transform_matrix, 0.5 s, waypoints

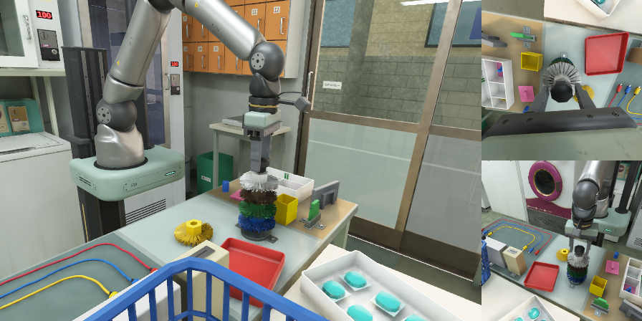R 540 68 188, 0 0 -100, 24 -97 0, 52. Camera 891 -463 399, -58 75 -31, 78 62 4
matrix: 0.972 0.236 -0.002 0.540 0.236 -0.972 0.002 0.068 -0.001 -0.002 -1.000 0.188; gripper: 0.052

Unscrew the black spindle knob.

matrix: 0.929 0.371 -0.002 0.540 0.371 -0.929 0.001 0.068 -0.001 -0.002 -1.000 0.188; gripper: 0.031
